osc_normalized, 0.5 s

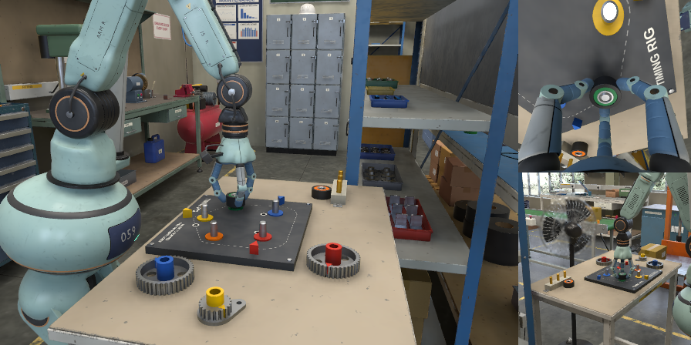R 323 34 43, -1 0 -100, -51 86 0, 40, tips 0 -26 146, 24 14 147, -25 15 146. Base. Camera 573 -834 359, -21 94 -27, 98 22 0

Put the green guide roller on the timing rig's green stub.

[0.000, 0.000, -0.033, 0.000, 0.000, 0.000, 0.34, 0.000, -0.111, 0.032, 0.131, 0.075, 0.052, -0.130, 0.076, 0.050, 0.000, 0.000, 0.000]
